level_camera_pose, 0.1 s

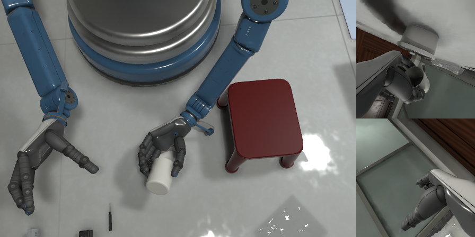R -297 744 87, 64 -8 -77, -72 -43 -55, 136, tips 21 -16 175, 30 148 177, 6 149 178, -18 150 173, -40 147 146. L -75 1012 154, -12 -31 -94, 89 -45 3, 69, tips 22 -22 177, 30 -113 178, 6 -112 178, -18 -106 173, -39 -108 155. Camera 1155, -2 95 32, 100 2 0
R426686272564492423428457445136t500500500i500500500m500500500r500500500l500500500 L481753289488469406589455503069t500500500i500500500m500500500r500500500l500500500

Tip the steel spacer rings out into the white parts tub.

L481753288488468406589455504054t500472495i499520497m500509498
